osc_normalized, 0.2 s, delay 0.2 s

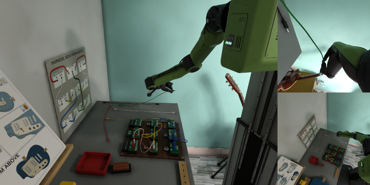R 92 -597 934, -86 16 -48, -25 -96 13, 0, tips 17 35 106, 19 55 108, 7 44 67, -10 42 60. Base. Camera 529 529 1412, -15 -91 -38, -99 17 -2

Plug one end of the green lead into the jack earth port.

[0.001, 0.002, 0.120, 0.000, 0.000, 0.000, 1.00, 0.000, 0.000, 0.000, 0.000, 0.000, 0.000, 0.000, 0.000, 0.000, 0.000, 0.000, 0.000, 0.000, 0.000, 0.000]
